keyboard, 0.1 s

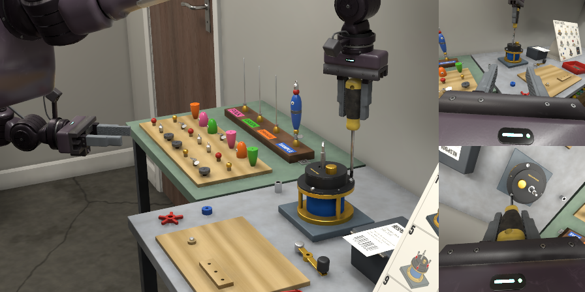R 241 456 1332, 0 100 0, -83 0 56, 33. L -228 531 1443, 98 0 -20, -20 0 -98, 49. Base. Camera 693, -1 36 93, 100 4 0

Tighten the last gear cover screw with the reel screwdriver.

R> a1 q13 x33
